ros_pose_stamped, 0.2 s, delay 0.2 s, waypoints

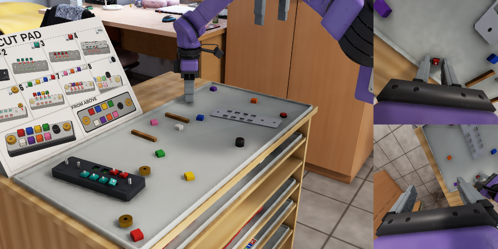R 501 -1 248, 0 0 -100, 0 100 0, 94. L 611 221 25, 0 0 -100, -77 64 0, 28. Base. Camera -256 939 469, 70 -57 -43, -63 -77 -1
right_pose: {position: {x: 0.5007, y: -0.0008, z: 0.2479}, orientation: {x: 0.000, y: -1.000, z: 0.000, w: 0.001}}
right_gripper: {position: 0.0940}
left_pose: {position: {x: 0.6110, y: 0.2213, z: 0.0255}, orientation: {x: 0.425, y: -0.905, z: -0.002, w: 0.001}}
left_gripper: {position: 0.0283}
base: {forward: 0.0000, left: 0.0000, turn_left: 0.000}

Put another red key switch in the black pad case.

right_pose: {position: {x: 0.5010, y: -0.0007, z: 0.2479}, orientation: {x: 0.000, y: -1.000, z: 0.000, w: 0.001}}
left_pose: {position: {x: 0.6110, y: 0.2213, z: 0.0355}, orientation: {x: 0.425, y: -0.905, z: -0.002, w: 0.000}}
left_gripper: {position: 0.0003}
